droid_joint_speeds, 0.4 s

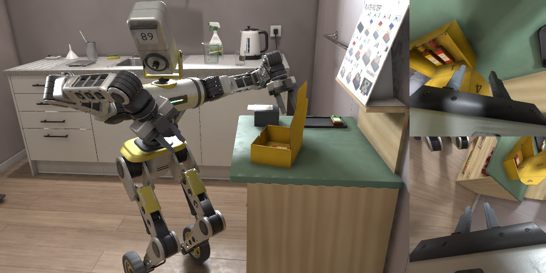R joints 130 45 -122 72 -31 85 21, 499 -221 999, 0 57 -82, 0 82 58, 28. L joints 118 98 -86 129 -87 94 27, 344 389 932, 46 1 -89, 7 100 5, 54. Torso joints 236. Base. Camera 1238 -626 1348, -77 52 -37, 57 82 -4

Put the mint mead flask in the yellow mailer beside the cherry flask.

[-0.01, 0.01, 0.00, 0.02, -0.01, -0.02, 0.00, 0.74, 0.22, 0.49, -0.21, -0.63, 0.10, 0.01, -1.64, 0.51, 0.009, 0.000, 0.000, 0.000]
